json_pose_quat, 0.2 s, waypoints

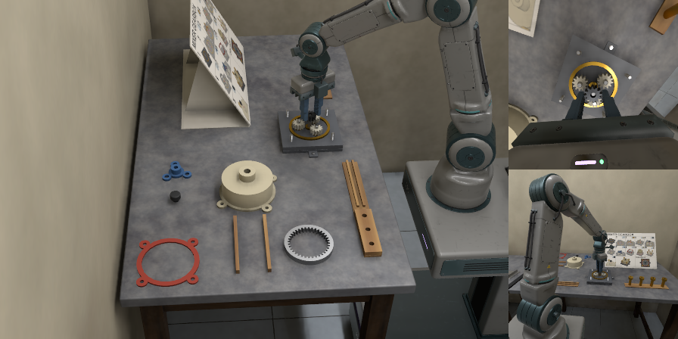R 429 -192 74, 0 -1 -100, -87 -50 0, 33. Base. Camera 657 1277 1161, -4 -75 -66, -100 5 0
{"arm": {"position": [0.429, -0.192, 0.074], "rotation": [0.004, 0.866, -0.499, 0.003], "gripper": 0.033}, "base": [0.000, 0.000, 0.000]}

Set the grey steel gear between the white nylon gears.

{"arm": {"position": [0.429, -0.192, 0.069], "gripper": 0.000}}
